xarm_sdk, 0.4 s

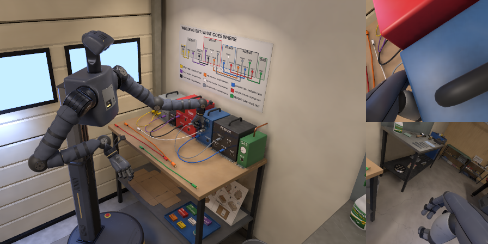R 288 -202 985, 16 11 -98, 86 -50 9, 23, tips 15 28 124, 24 66 126, 6 66 125, -10 41 66, -22 39 60. L 564 519 941, 39 -16 -91, 76 -51 41, 9, tips 11 -35 124, 20 -59 126, 5 -60 124, -10 -43 56, -22 -42 51. Base. Camera 824 -1387 1938, -19 88 -44, 98 22 3
right.set_servo_cartesian([287.6, -201.7, 984.9, 175.0, -9.8, 60.7])
right.set_gripper_position(203)
right.move_thumb(15.0, 27.9, 124.4)
right.move_index(24.3, 65.8, 125.7)
right.move_middle(6.2, 65.9, 125.4)
right.move_ring(-9.7, 40.7, 66.1)
right.move_little(-21.5, 38.9, 59.6)
left.set_servo_cartesian([563.6, 519.0, 941.4, 155.6, -4.4, 58.3])
left.set_gripper_position(84)
left.move_thumb(11.5, -34.8, 123.6)
left.move_index(20.1, -58.8, 125.7)
left.move_middle(5.1, -59.7, 124.5)
left.move_ring(-9.9, -42.7, 55.8)
left.move_little(-21.8, -41.7, 50.7)
base.move(0.0, 0.0, 0.0)

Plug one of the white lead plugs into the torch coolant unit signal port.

right.set_servo_cartesian([289.1, -200.7, 984.7, 175.0, -9.7, 60.7])
right.set_gripper_position(204)
right.move_thumb(15.1, 27.9, 124.4)
right.move_index(24.3, 65.4, 125.7)
right.move_middle(6.6, 65.9, 125.4)
right.move_ring(-9.7, 40.9, 65.5)
right.move_little(-21.3, 38.9, 59.7)
left.set_servo_cartesian([557.6, 515.0, 940.9, 155.3, -5.0, 58.4])
left.set_gripper_position(0)
left.move_thumb(19.5, -57.5, 114.8)
left.move_index(21.3, -42.8, 118.7)
left.move_middle(5.1, -46.7, 118.5)
left.move_ring(-10.0, -43.0, 55.7)
left.move_little(-21.4, -41.7, 50.5)
base.move(0.1, 0.0, 0.0)
